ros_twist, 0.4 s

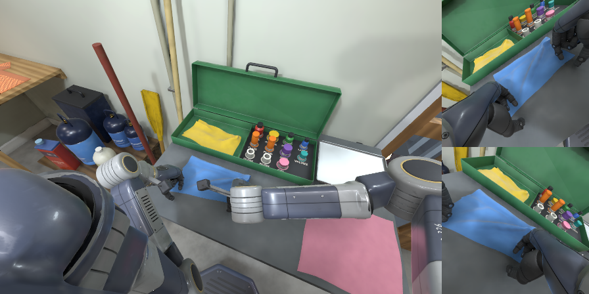R 340 90 18, -16 14 -98, 99 8 -15, 15, tips 15 25 124, 15 67 125, 7 43 74, -10 40 66, -22 39 59. L 305 275 18, -15 -14 -98, -99 9 14, 16, tips 15 -25 124, 15 -68 125, 7 -43 74, -10 -40 66, -22 -39 59. Base. Head 22 50. Camera 104 29 588, 59 24 -77, 38 -93 0

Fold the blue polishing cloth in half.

right_twist: {linear: {x: -0.009, y: 0.000, z: 0.002}, angular: {x: 0.00, y: 0.00, z: 0.00}}
right_gripper: {position: 0.016}
right_thumb: {thumb_x: 0.000, thumb_y: 0.000, thumb_z: 0.000}
right_index: {index_x: -0.002, index_y: 0.003, index_z: 0.002}
right_middle: {middle_x: 0.000, middle_y: 0.000, middle_z: 0.000}
right_ring: {ring_x: 0.000, ring_y: 0.000, ring_z: 0.000}
right_little: {little_x: 0.000, little_y: 0.000, little_z: 0.000}
left_twist: {linear: {x: 0.000, y: 0.000, z: 0.000}, angular: {x: 0.00, y: 0.00, z: 0.00}}
left_gripper: {position: 0.016}
left_thumb: {thumb_x: 0.000, thumb_y: 0.000, thumb_z: 0.000}
left_index: {index_x: 0.000, index_y: 0.000, index_z: 0.000}
left_middle: {middle_x: 0.000, middle_y: 0.000, middle_z: 0.000}
left_ring: {ring_x: 0.000, ring_y: 0.000, ring_z: 0.000}
left_little: {little_x: 0.000, little_y: 0.000, little_z: 0.000}
cmd_vel: {linear: {x: 0.000, y: 0.000}, angular: {z: 0.000}}
head: {pan: 0.00, tilt: 0.00}
